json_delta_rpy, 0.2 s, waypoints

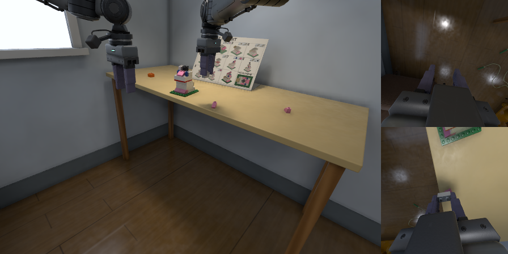R 307 -151 882, -1 0 -100, 86 -50 0, 30. L 75 83 858, -1 0 -100, -50 -86 0, 46. Base. Camera -464 -213 1026, 88 13 -46, 17 -98 5

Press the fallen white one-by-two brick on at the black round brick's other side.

{"right": {"position": {"x": 53.9, "y": 40.0, "z": 10.0}, "rotation": {"roll": 0.3, "pitch": 0.0, "yaw": 0.3}, "grip": 0.00}, "left": {"position": {"x": -0.1, "y": -0.2, "z": 0.6}, "rotation": {"roll": -0.3, "pitch": -0.3, "yaw": -0.2}}, "base": {"forward": -0.3, "left": -0.4, "turn_left": 0.0}}
